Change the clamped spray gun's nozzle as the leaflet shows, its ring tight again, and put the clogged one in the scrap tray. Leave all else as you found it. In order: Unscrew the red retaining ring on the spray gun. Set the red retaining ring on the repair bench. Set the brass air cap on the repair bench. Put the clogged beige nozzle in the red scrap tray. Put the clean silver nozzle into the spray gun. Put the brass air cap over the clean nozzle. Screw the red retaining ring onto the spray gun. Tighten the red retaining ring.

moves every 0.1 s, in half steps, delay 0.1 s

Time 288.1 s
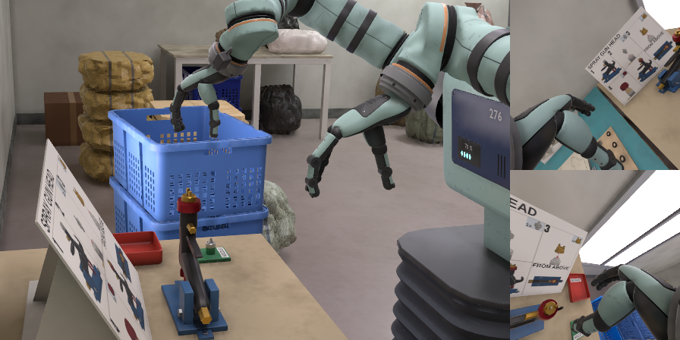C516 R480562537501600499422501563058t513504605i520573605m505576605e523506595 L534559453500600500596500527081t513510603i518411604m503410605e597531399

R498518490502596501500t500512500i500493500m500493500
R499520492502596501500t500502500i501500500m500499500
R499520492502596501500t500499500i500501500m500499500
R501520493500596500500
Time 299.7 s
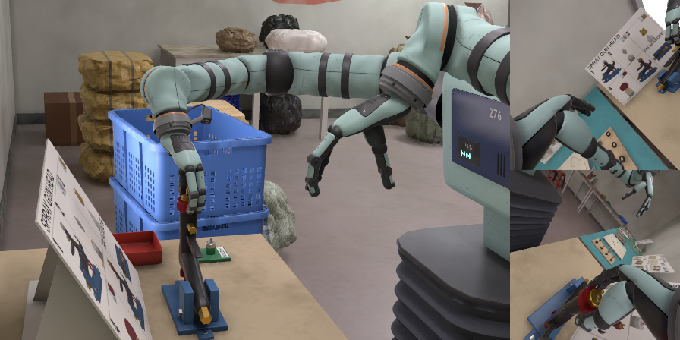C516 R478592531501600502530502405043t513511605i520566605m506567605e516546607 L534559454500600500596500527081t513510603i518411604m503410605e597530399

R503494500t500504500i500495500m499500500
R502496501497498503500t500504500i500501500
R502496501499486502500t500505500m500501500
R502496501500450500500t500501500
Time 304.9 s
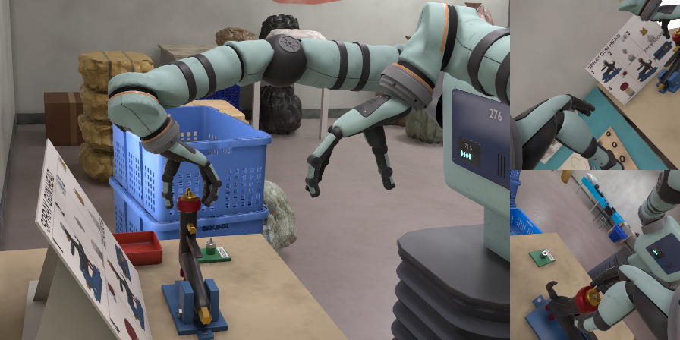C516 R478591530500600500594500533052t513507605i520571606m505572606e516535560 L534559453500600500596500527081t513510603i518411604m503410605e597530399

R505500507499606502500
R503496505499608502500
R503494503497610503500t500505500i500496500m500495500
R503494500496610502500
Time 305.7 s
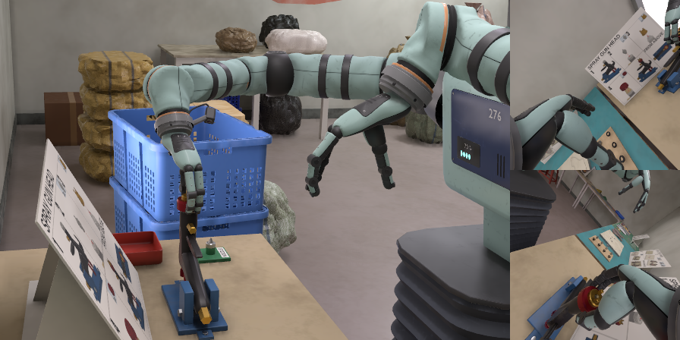C516 R478592531501600503524502403042t513512605i520567606m505566606e516547608 L534558454500600500596500527081t513510603i518411604m503410605e597531399

Rt500504500i500494500m500500499
R500496500499496502500t500504500i500499500
R502496501499474502500t500506499i500496499m500495498
R502496501499432502500t500513497i499493498m500491498
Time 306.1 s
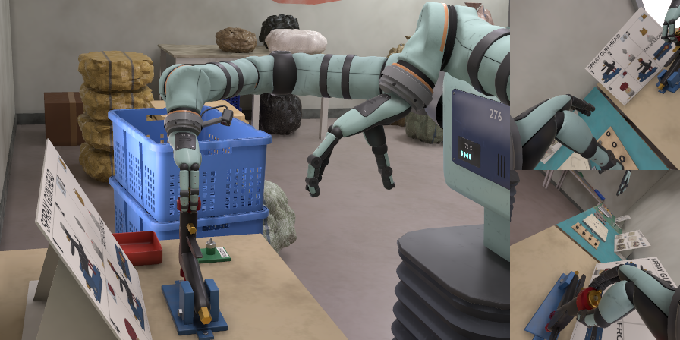C516 R478592531501600501507501400036t513515605i520563606m505564605e518547612 L534559454500600500596500527081t513510603i518411604m503410605e597531399

R502498501500402500500t500514497i499491498m500490498
R501498498500394500500t500515497i499490498m500490498
R501496498502392501500t500516496i499490498m500489497
R503498500502390501500t500519495i499489498
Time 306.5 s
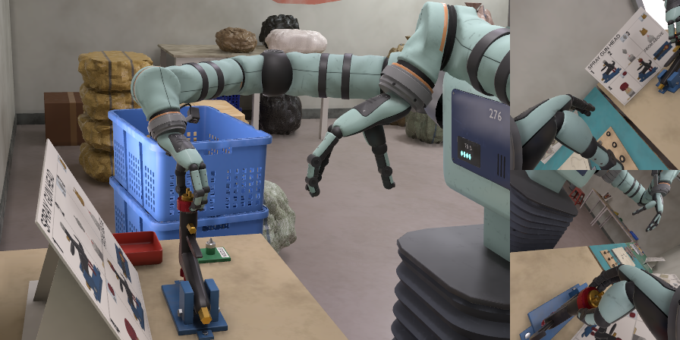C516 R478592531501600500566500425033t514517604i520563605m506563605e513545596 L534559454500600500596500527081t513510603i518411604m503410605e597531399

R504498501502390501500t499519495
R503496500502392501500
R503496500502392501500
R503494500502392504500
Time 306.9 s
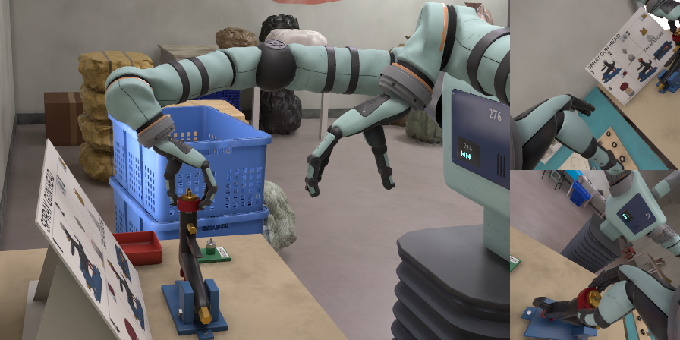C516 R478592531501600499600499497033t514517604i521562605m506562605e513538570 L534559454500600500596500527081t513510603i518411604m503410605e597531399

R504494501503392503500
R504496501503392503500
R504496501502390501500
R506496502502390501500
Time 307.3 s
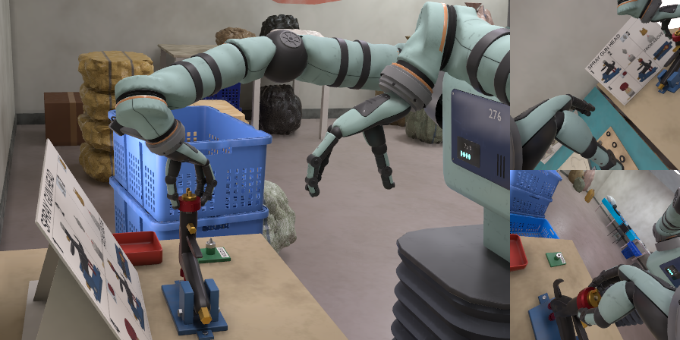C516 R478592531500600499571501571033t514517604i521562605m506563605e516531559 L534559454500600500596500527081t513510603i518411604m503410605e597531399

R503496503502390501500
R503494503502390501500
R504494501499390502500
R503496503499392502500e500468561
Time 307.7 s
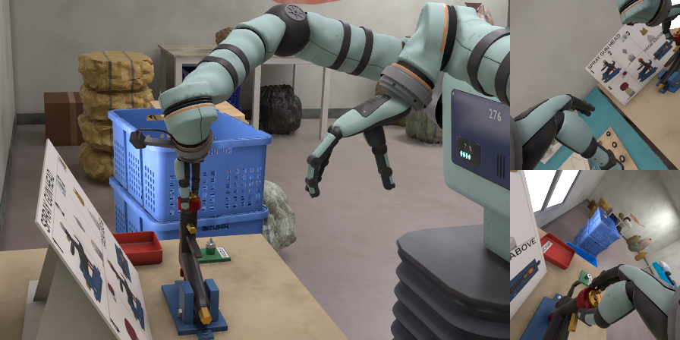C516 R478592531500600500495500600033t514517604i521562605m506562605e517520565 L534559453500600500596500527081t513510603i518411604m503410605e597531399

R503496503500392500500
R503496503500392500500
R503496503497390500500
R505496504497390500500
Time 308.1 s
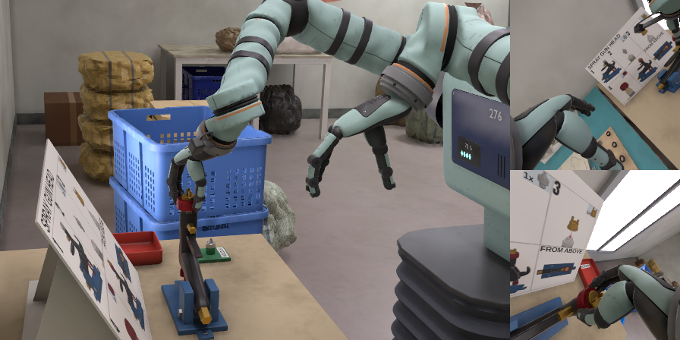C516 R478592531500600501424500565033t514516604i521561605m506562605e518514579 L534559453500600500596500527081t513510603i518411604m503410605e597531399

R505496504498392499500
R503496503498392499500
R503496503497410500500t499511498i499495499m500494499
R502496504497450500500t500501500i500499500m500499500
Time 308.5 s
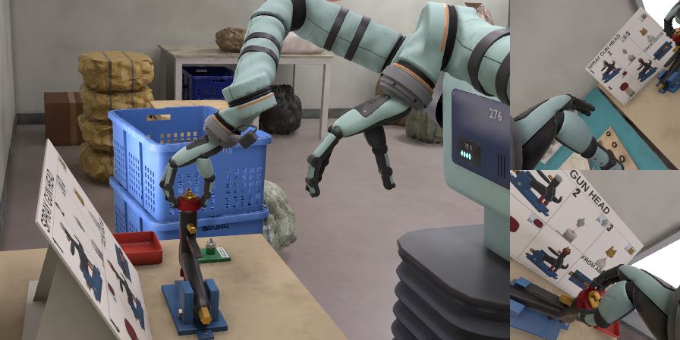C516 R478591530501600501401501488033t514516604i521561605m506562605e520514598 L534559454500600500596500527081t513510603i518411604m503410605e597531399

R503496503497504500500t500499500i500501500m500501500
R503496503499560502500t499499500i500501500m500502500
R503496500500596500500t499499500i500502500m500502500
R504496498500608500500t500498500i500503500m500503500
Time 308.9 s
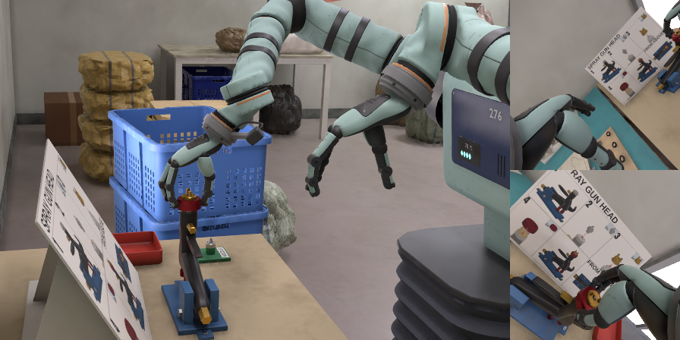C516 R478591531500600500401501488037t514514605i521563606m506564605e520514599 L534558454500600500596500527081t513510603i518411604m503410605e597531399

R504498498500610500500t500493500i500508500m500508500
R503496500502610501500t499493500i499507500m500506500
R502496501502608501500t499495500
R503498503502608501500
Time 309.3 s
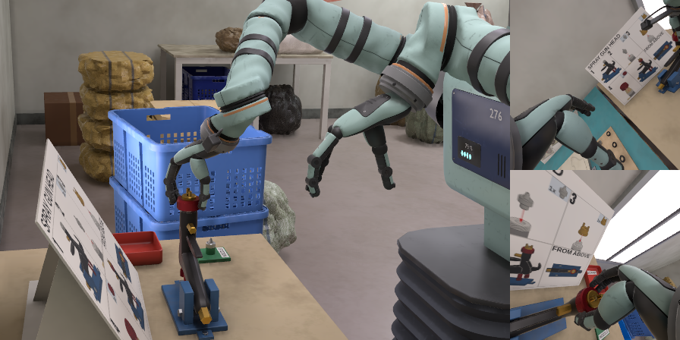C516 R478591531501600500424501565048t514509605i521569606m506570605e518514579 L534559453500600500596500527081t513510603i518411604m503410605e597531399

R504498501502610501500
R503498500502608501500
R502498501502608501500
R503498503500608500500
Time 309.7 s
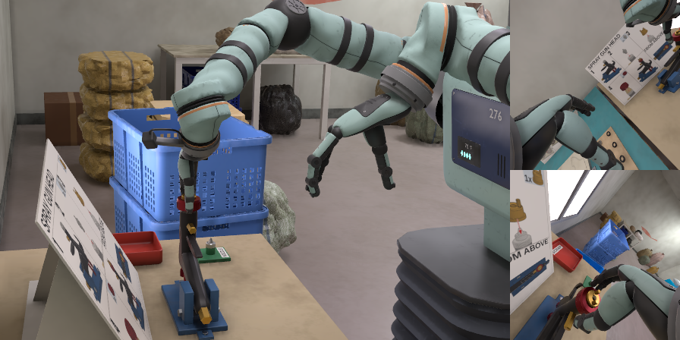C516 R478591531500600500498500600051t513507605i520571606m506571605e517520564 L534559453500600500596500527081t513510603i518411604m503410605e597530399

R502498504499606502500
R502498504499606502500
R502498504500608500500
R503498505500606500500
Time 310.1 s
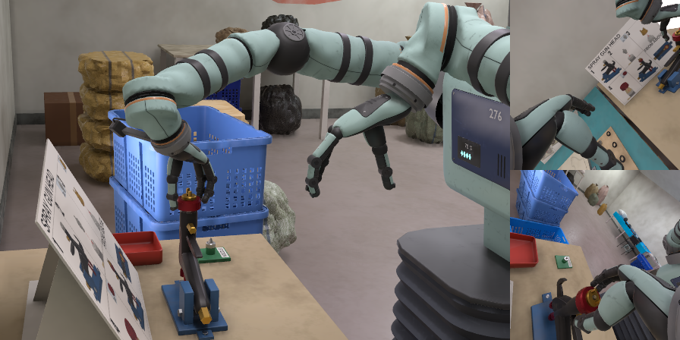C516 R478591530500600500580500560051t513507605i520571606m506571605e516533558 L534559453500600500596500527081t513510603i518411604m503410605e597530399

R503500505500606500500e481536558
R505500507500606500500
R505500507499608502500
R503496505499608502500
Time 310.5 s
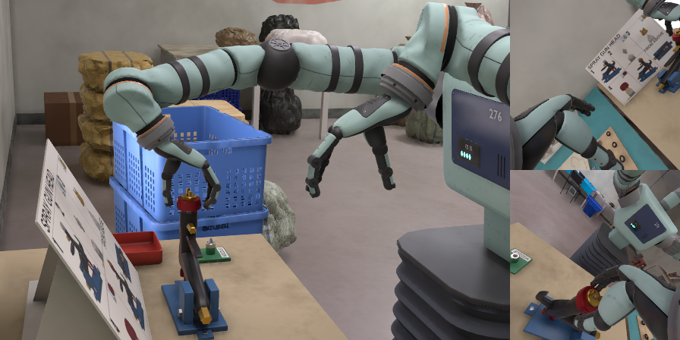C516 R478592531500600501600500493051t513507605i520571606m506571605e513538570 L534559453500600500596500527081t513510603i518411604m503410605e597531399

R503494503496608502500t499505500i500496500m500495500
R503494500496610502500
R502492501497608503500t500505500i500495500m500495500
R502494501497602503500t500505500i500495500m500495500
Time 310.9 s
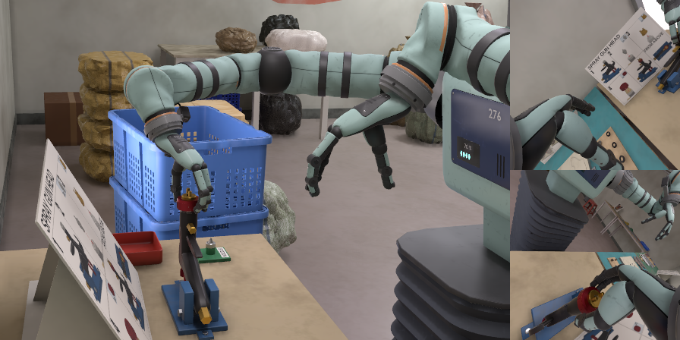C516 R478592531501600502561501421045t513510605i520569606m506568605e513544597 L534558454500600500596500527081t513510603i518411604m503410605e597531399

R504494498496580502500i500495500m500495500
R504494498496540502500t500504500i500495500m500499500
Rt500504500i500494500
Rt500504500i500497500
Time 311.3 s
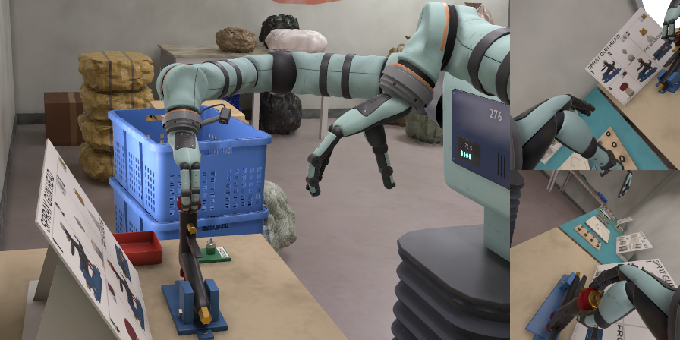C516 R479591531501600501509501400037t513514605i520563606m506565606e518546611 L534558454500600500596500527081t513510603i518411604m503410605e597531399

Rt500506499i499497499m499495499
Rt501514497i499493498m499491498
Rt501521494i499489497m499488496
R500496500t501520495m500490497
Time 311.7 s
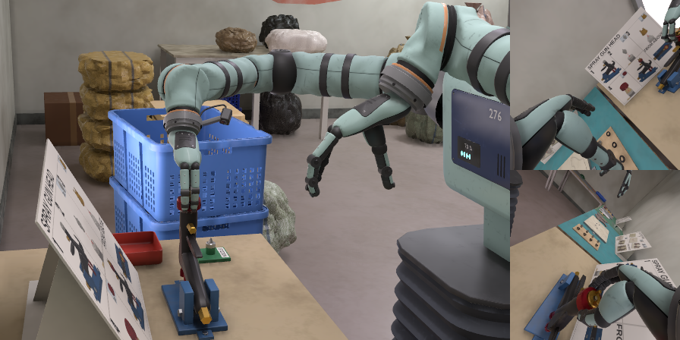C516 R478591531501600500509500400033t513517604i521562605m505563605e518546612 L534558454500600500596500527081t513510603i518411604m503410605e597531399

Rt501515497i499491499m500492498
Rm500492498
Rt500517496i498490498m500491498
Rt500520495i498489497m500490497
R500496500499494502500i498488497
R500496500500458500500m500490497
R502498501502418501500
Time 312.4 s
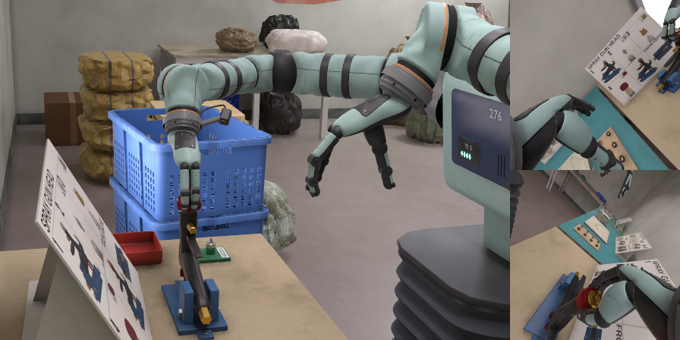C516 R478591531500600500511500401033t513516605i520561605m505562605e518546611 L534558454500600500596500527081t513510603i518411604m503410605e597531399

R500498500500396500500
R500498500500392500500
R503498500500392500500
R503498500502390501500
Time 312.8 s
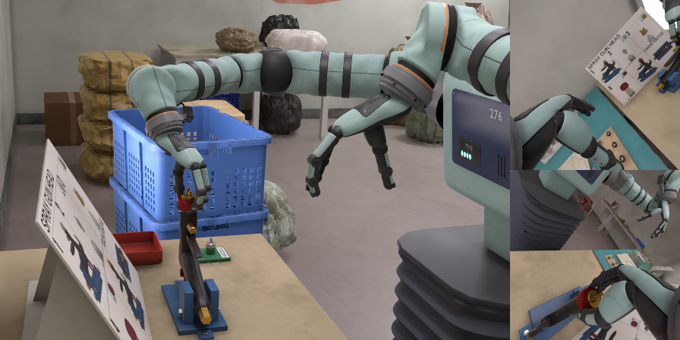C516 R478591531500600500573500432033t513517604i520561605m506562605e513543593 L534559454500600500596500527081t513510603i518411604m503410605e597531399

R501496498502390501500
R503496500502392501500
R503496500502392501500
R503496500502390501500
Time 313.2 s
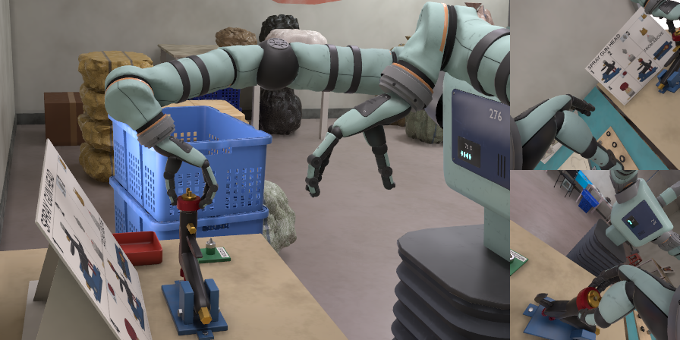C516 R478591531500600499600500507033t513517604i520561605m506562605e513537567 L534559454500600500596500527081t513510603i518411604m503410605e597531399

R503496500502392501500
R503496500503392500500
R504496501503390500500
R504496501500390500500
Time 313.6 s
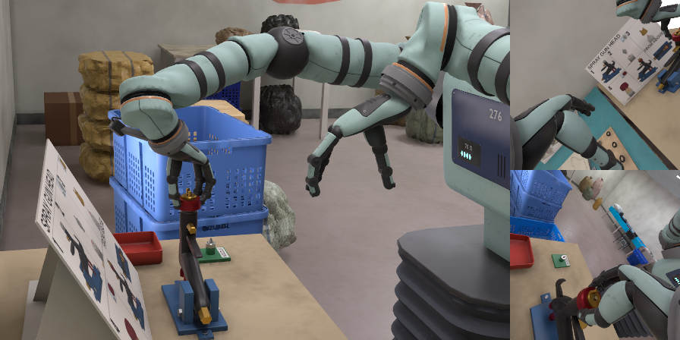C516 R478591531500600500554500584033t513517604i520562605m506563605e517527559 L534559454500600500596500527081t513510603i518411604m503410605e597531399

R504496501500392500500
R503494503500392500500e499464547
R502496501500392500500
R502496501500392500500
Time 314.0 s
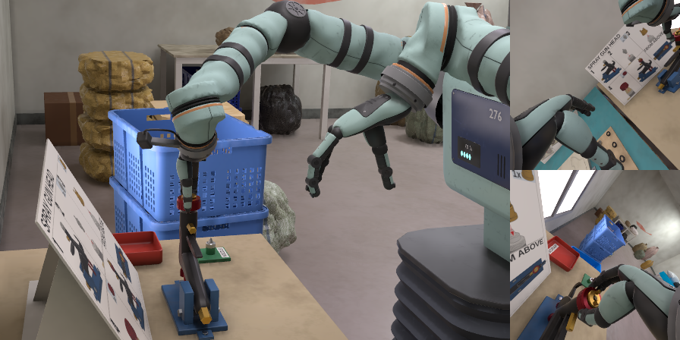C516 R478591531500600500485500599033t513517604i520561605m506563605e517520566 L534559453500600500596500527081t513510603i518411604m503410605e597531399

R503496503498392499500
R503496503498394499500
R503496503500394500500
R503496503500392500500
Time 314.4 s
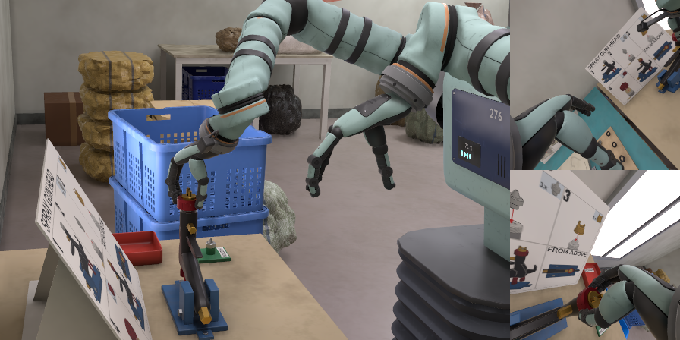C516 R478591530500600500417500556033t512517604i520561605m505563605e518513582 L534559454500600500596500527081t513510603i518411604m503410605e597531399

R502496504498394499500
R500496503498398499500
R500492503499434502500
R500490503
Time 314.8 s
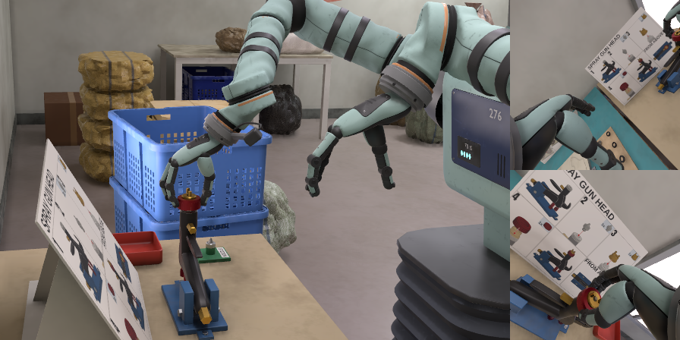C516 R478591530500600501402501478033t512517604i520561605m506563605e520515601 L534558454500600500596500527081t513510603i518411604m503410605e597531399

R502494501498498499500
Rt501515497i498491498m500492498
Rt502514497i498492498
hold
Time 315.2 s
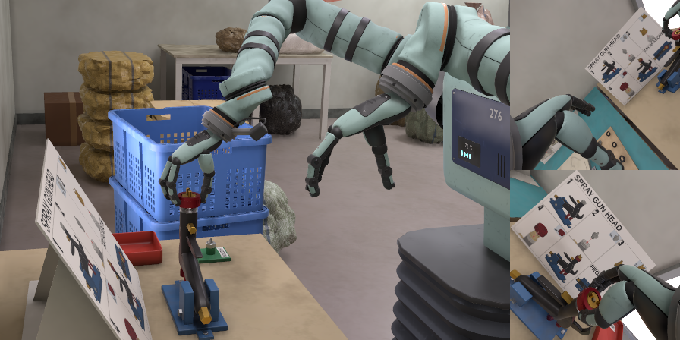C516 R478590530500600500405500468033t512517604i520561605m506563605e521515603 L534559454500600500596500527081t513510603i518411604m503410605e597531399

R500496503500500500500
hold
hold
R503494500
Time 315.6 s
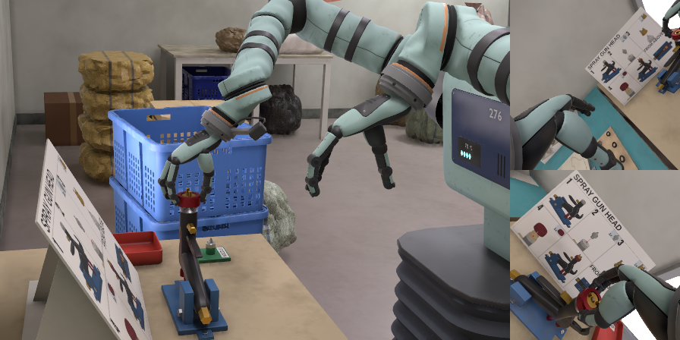C516 R478590531500600500405500468033t512516605i520561605m506562605e521515604 L534558454500600500596500527081t513510603i518411604m503410605e597531399

R503488500
R503478500
R503468503
R505460504500498500500
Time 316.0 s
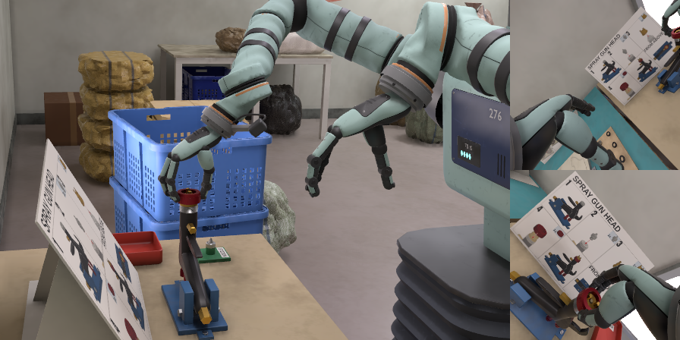C516 R478588530500600500405500468033t512516605i520561605m506562605e521514604 L534559454500600500596500527081t513510603i518411604m503410605e597531399

R512460513500496500500
R525468530500494500500
R540480548500490500500
R551490563500486500500t501516496
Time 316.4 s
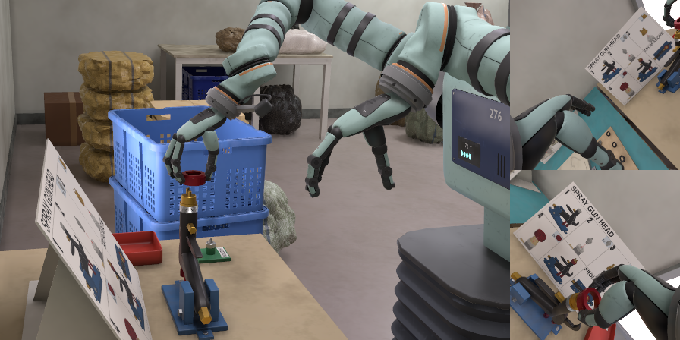C516 R481580534500600500406500466033t512516605i520561605m506562605e525510609 L534559454500600500596500527081t513510603i518411604m503410605e597531399

R553502567500486500500t501518496i499491499m500492498
R550514562501488498500t501521495i499490498m500491497
R542534552501488498500i499489498m500490497
R533562542501486498500
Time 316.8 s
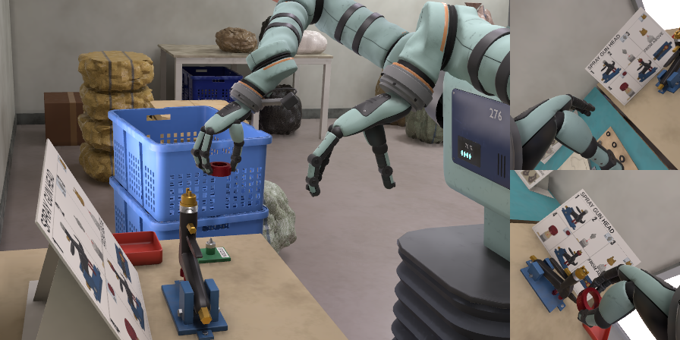C516 R491581547499600500410499456033t512516604i520561605m506562605e534511625 L534558454500600500596500527081t513510603i518411604m503410605e597531399

R525584530501486498500t502515497i499492498m500493498
R517594520500484497500
R512600513498484499500t502516496m500492498
R508600507500484500500t502518496i498491498m500491498e471550488
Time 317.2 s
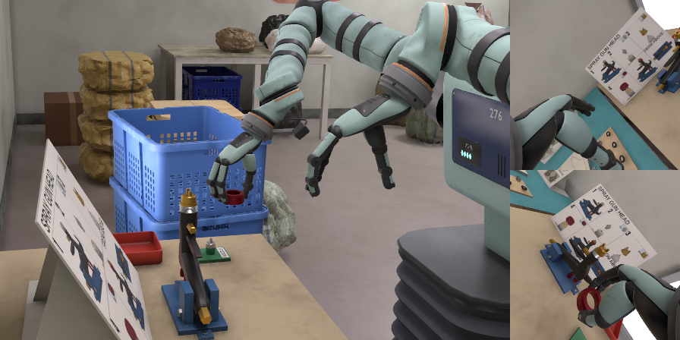C516 R497598554500600500416501446033t512516604i520561605m506562605e534520630 L534559454500600500596500527081t513510603i518411604m503410605e597531399

R505598504500484500500t502520495i498489498m500490497e468552482
R504592501500484500500t502521495e475562489
R503578500499488502500e484570497
R503564500499492502500e492568501
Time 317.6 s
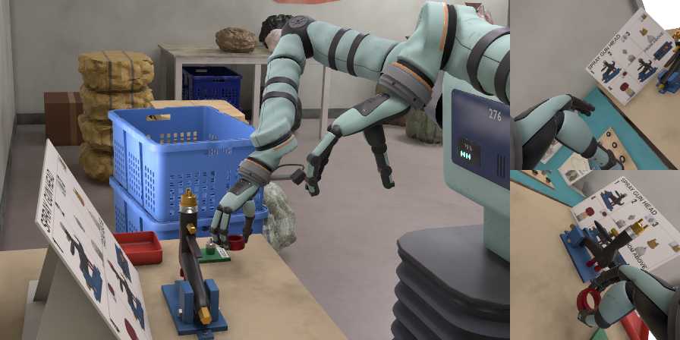C516 R498621555501600501423501436033t512516604i520561605m506562605e529532628 L534558454500600500596500527081t513510603i518411604m503410605e597531399

R502544501499494502500e499552504
R502528501e503540508
R502514501t501512498i499494499m500494499e503528505
Rt500501500i500499500m500499500e502514501
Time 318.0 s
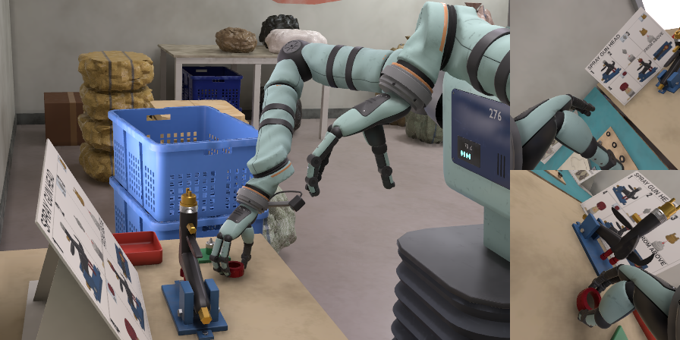C516 R498632555501600500426500433033t512516604i520561605m506562605e528544629 L534558454500600500596500527081t513510603i518411604m503410605e597531399

R501496498500498500500t500499500i500501500m500501500
R501496498500500500500t500499500i500502500m500502500e503510503
Rt500499500i500502500m500502500e505514507
Rt500498500i500503500m500503500
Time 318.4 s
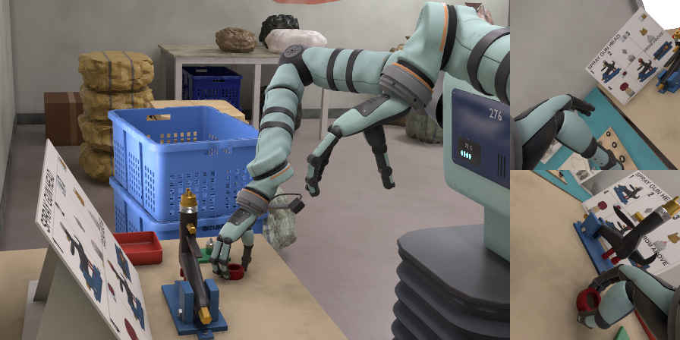C516 R498633555501600500426501433037t512514605i520562606m506564606e529546630 L534559454500600500596500527081t513510603i518411604m503410605e597531399

Rt500492500i500508500m500507500
Rt501494500
Rm500504500
R502494501
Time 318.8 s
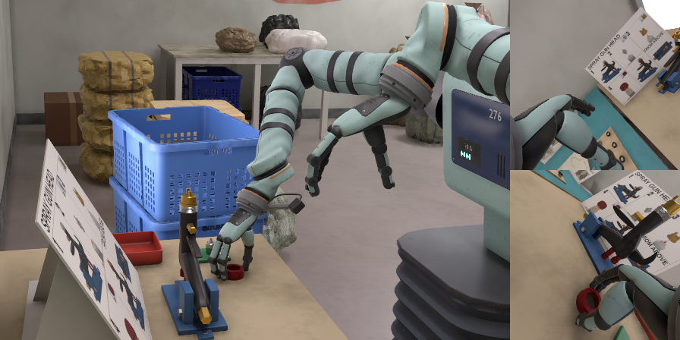C516 R498633555500600500426500433049t512508605i520570606m506570606e529547630 L534558454500600500596500527081t513510603i518411604m503410605e597531399

R502478501
R503456500500502500500
R503434500500504500500
R503414500500504500500t500503500i500499500m500497500
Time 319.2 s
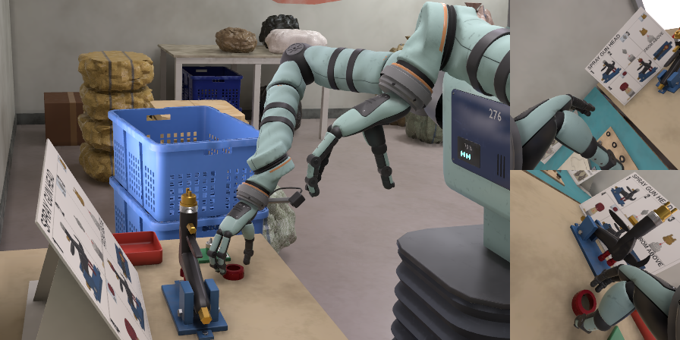C516 R497628555500600500425500433051t513508605i520571606m506571606e530543631 L534559454500600500596500527081t513510603i518411604m503410605e597531399

R501400498500506500500t500505500i500496500m500495500
R500392497500506500500
R495388493500506500500i500496500
R492390488500508500500t500505499i500499499m500497499e514446496
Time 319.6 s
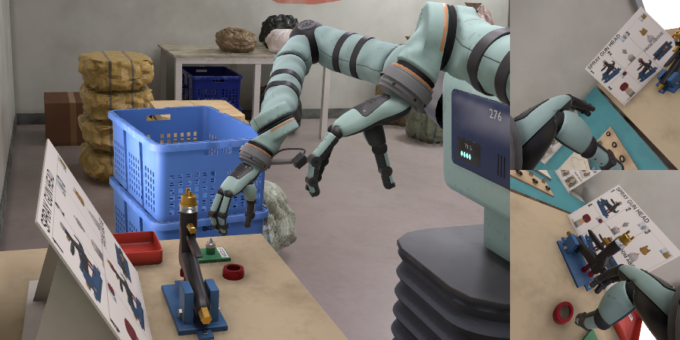C516 R497607555500600500423500437044t513511605i520568606m506567606e534531634 L534558454500600500596500527081t513510603i518411604m503410605e597531399

R486398477501506498500t500501500i500498500m500499500
R475408468501506498500i500499500
R466436457500506500500m500501500
R459464446500506500500
